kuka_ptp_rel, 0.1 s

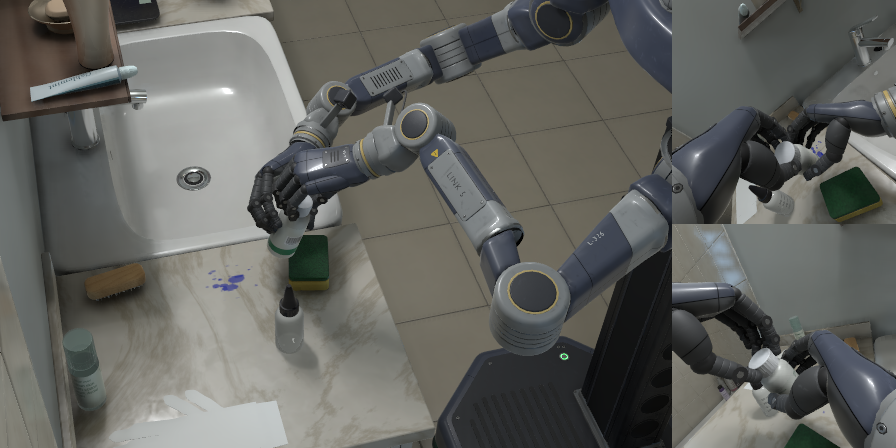R joints 53 46 -78 86 106 -29 -1, 576 -48 147, 6 91 -40, 95 6 29, 38, tips 15 18 124, 21 71 125, 4 72 125, -12 71 121, -28 67 109. L joints 17 82 -83 97 34 -73 71, 559 -44 190, 28 -13 -95, -93 21 -30, 25, tips 21 -27 124, 21 -68 126, 3 -66 125, -12 -57 120, -28 -63 109. Torso joints 572. Camera 836 1062 1345, -20 -66 -73, -96 26 3

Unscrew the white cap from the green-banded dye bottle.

R: PTP_REL {A1 -0.01, A2 -0.41, A3 0.06, A4 -0.23, A5 0.11, A6 -0.11, A7 -0.61}
R: GRIP(23.1)
L: PTP_REL {A1 -4.47, A2 -0.63, A3 1.48, A4 -3.31, A5 -1.35, A6 -7.99, A7 9.32}
L: GRIP(9.8)
SET_torso({t1 2.6})
